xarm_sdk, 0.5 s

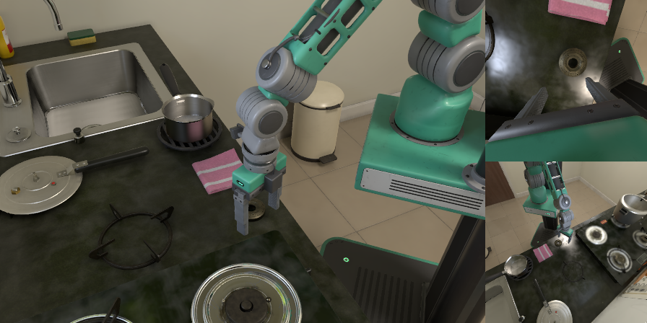R 358 300 43, -1 1 -100, -38 -93 0, 90. Camera 162 921 736, 27 -72 -64, -94 -35 0
arm.set_servo_cartesian([358.2, 299.5, 42.6, -179.8, 0.4, -22.3])
arm.set_gripper_position(695)

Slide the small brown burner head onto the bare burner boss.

arm.set_servo_cartesian([385.5, 263.8, 18.4, -179.8, 0.5, -21.1])
